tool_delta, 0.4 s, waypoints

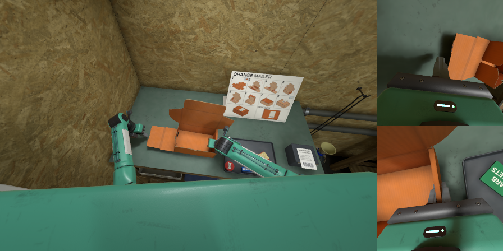R 158 818 388, -5 87 48, 98 12 -13, 9. L -265 802 436, 40 91 13, 92 -38 -12, 0. Base. Head -3 58. Camera 851, 0 85 53, 100 0 0

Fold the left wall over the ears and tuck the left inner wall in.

R498501504497499499491 L501544491501500500515 E500500
